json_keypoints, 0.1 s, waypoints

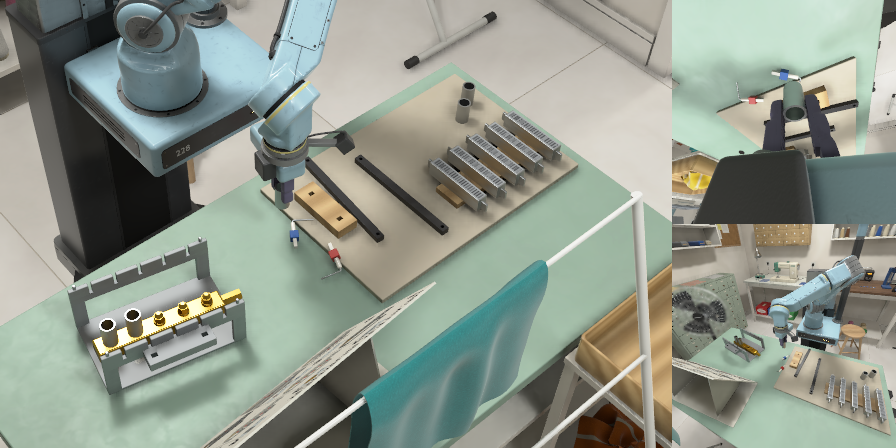R 509 -75 114, 0 0 -100, -98 21 0, 21. Camera 1408 -803 1369, -48 45 -75, 66 75 3
{"arm": {"points": [508.9, -76.0, 234.4, 528.7, -79.8, 114.4, 488.4, -71.1, 114.5]}}

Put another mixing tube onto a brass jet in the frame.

{"arm": {"points": [522.0, -183.6, 255.1, 532.0, -185.6, 135.1, 512.5, -181.4, 135.0]}}
